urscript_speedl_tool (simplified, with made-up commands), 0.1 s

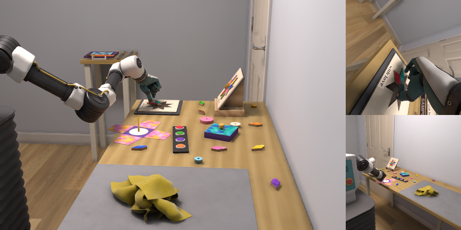R -91 542 1727, 42 91 -4, 13 -2 99, 22, tips 16 21 106, 17 73 108, 7 44 73, -10 40 64, -21 39 58. Base. Camera 568, 0 33 94, 100 1 0

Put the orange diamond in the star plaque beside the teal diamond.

speedl(in_tool([-0.141, -0.050, -0.105, -0.03, 0.15, -0.15]), a=5)
rq_move(197)
set_thumb([0.000, 0.000, 0.000])
set_index([0.000, 0.000, 0.000])
set_middle([0.000, 0.000, 0.000])
set_ring([0.000, 0.003, 0.010])
set_little([0.000, 0.000, 0.000])
set_base([0.000, 0.000, 0.00])
